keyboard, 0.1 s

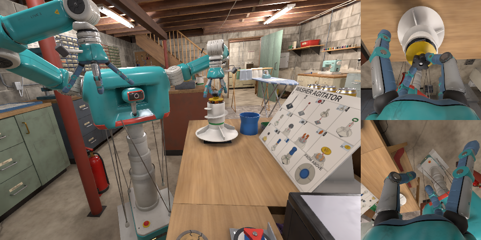R -250 44 507, 0 100 0, -38 0 92, 31, tips 0 -22 124, 92 0 113, 0 22 123, -95 0 110. L 169 135 824, 0 100 0, 59 0 -81, 25, tips 0 19 122, 75 0 122, 0 -19 122, -75 0 122. Base. Camera 380, -2 30 95, 100 8 0

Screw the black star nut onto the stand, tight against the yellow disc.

L> e11 x15 thumb 0 4 3 middle 0 -5 5
